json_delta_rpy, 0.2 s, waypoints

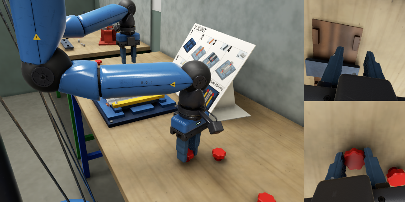R 336 -343 873, 0 0 -100, 100 9 0, 34. L 491 215 961, 0 0 -100, -99 17 0, 37. Base. Camera -58 -713 1303, 53 72 -45, 81 -59 1

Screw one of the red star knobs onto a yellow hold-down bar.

{"right": {"position": {"x": 0.2, "y": 0.0, "z": -0.3}, "grip": 0.00}, "left": {"position": {"x": -0.1, "y": 0.0, "z": 0.0}}, "base": {"forward": -0.1, "left": 0.1, "turn_left": 0.0}}
